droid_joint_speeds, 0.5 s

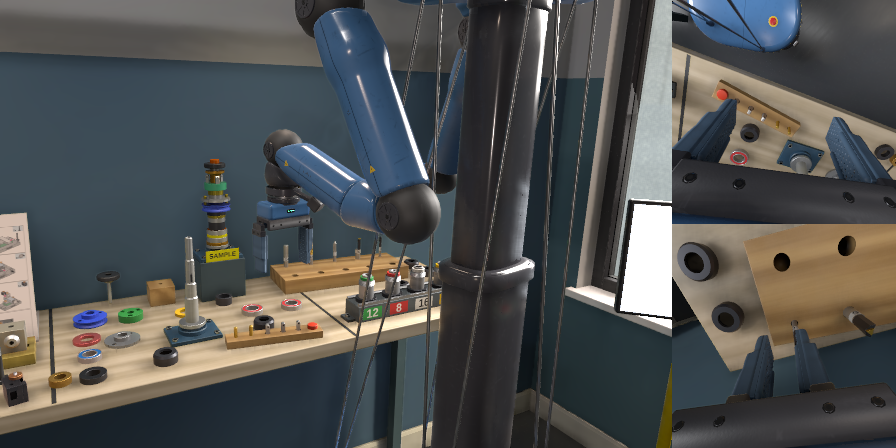R joints 21 19 78 0 -97 -3, 519 -391 131, 0 1 -100, 32 95 0, 26. L joints 3 -37 146 0 -109 -3, 206 218 223, 0 1 -100, 0 100 1, 94. Torso joints 845. Base. Camera -642 792 548, 75 -62 -24, -64 -77 2

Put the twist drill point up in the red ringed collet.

[0.03, 0.02, -0.06, 0.01, 0.02, -0.02, 0.73, -0.13, 0.01, 0.00, -0.01, -0.02, 0.12, 0.00, 0.000, 0.008, -0.016, 0.072]
